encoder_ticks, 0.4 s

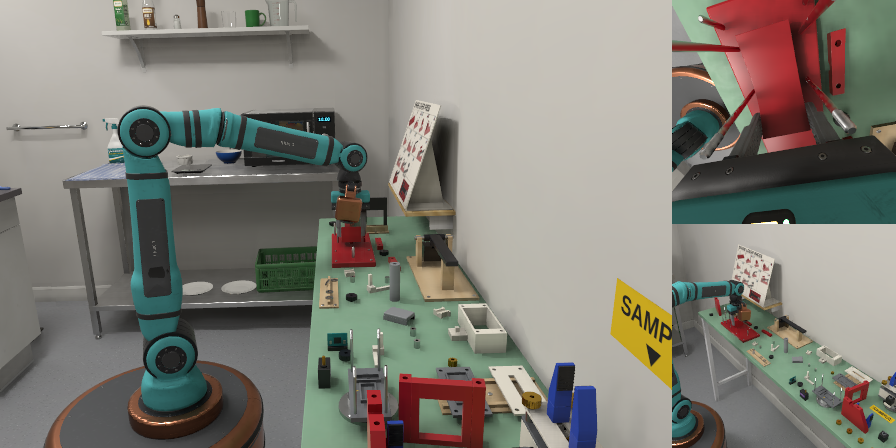R joints -29 -4 110 0 74 109, 535 265 58, 0 0 -100, 98 18 0, 58. Camera 761 -1204 490, -17 95 -26, 98 17 -3
1715,1999,3297,2048,2895,3287,58

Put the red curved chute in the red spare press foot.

1714,2002,3302,2048,2887,3289,48
